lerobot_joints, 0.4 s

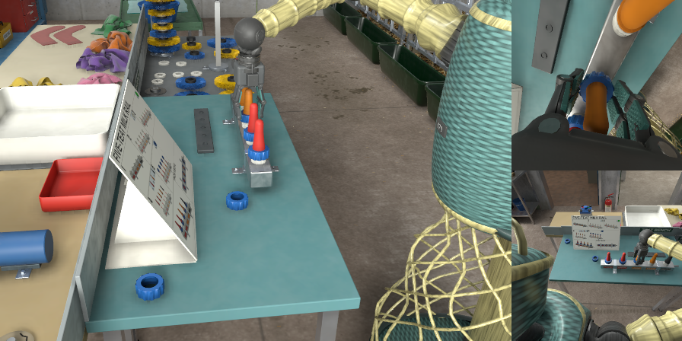R joints 115 66 60 117 -85 -79 123, 641 -358 112, 0 0 -100, -97 -25 0, 54. Torso joints 619. Base. Camera 638 1053 717, -1 -87 -50, -100 1 2
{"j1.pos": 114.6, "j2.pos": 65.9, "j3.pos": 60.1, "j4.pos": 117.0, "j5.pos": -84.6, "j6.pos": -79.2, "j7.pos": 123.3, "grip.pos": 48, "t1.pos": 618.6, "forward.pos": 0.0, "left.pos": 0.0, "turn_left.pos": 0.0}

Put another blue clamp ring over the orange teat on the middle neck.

{"j1.pos": 114.3, "j2.pos": 66.0, "j3.pos": 60.5, "j4.pos": 117.0, "j5.pos": -84.6, "j6.pos": -79.4, "j7.pos": 152.5, "grip.pos": 61, "t1.pos": 618.6, "forward.pos": 0.0, "left.pos": 0.0, "turn_left.pos": 0.0}
